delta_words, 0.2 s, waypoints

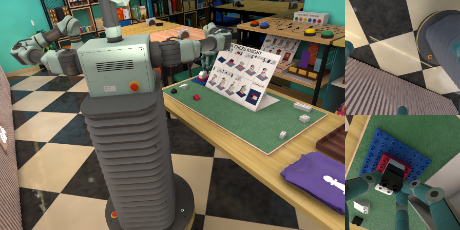R 180 601 1540, -9 99 -6, 62 1 -78, 18, tips 0 -40 146, 5 2 146, -5 2 147. L -555 449 1329, 0 100 0, 100 0 0, 142, tips 0 82 147, 71 -41 147, -71 -41 147. Base. Camera 702, -5 52 85, 100 10 0

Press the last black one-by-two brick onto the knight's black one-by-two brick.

R left 1 down 1 tipaway 0 open 12t500523493i474486478m528485477 L right 0 tipaway 0 B500500500
